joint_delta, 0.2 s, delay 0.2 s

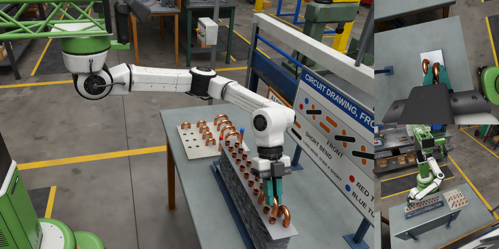R joints -10 81 86 78 -92 -65 25, 800 -392 234, 0 -48 -88, -100 0 0, 15. Torso joints 488. Base. Camera 425 -890 856, 20 81 -55, 97 -22 2

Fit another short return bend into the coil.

R502490503494507505506485 B500500500
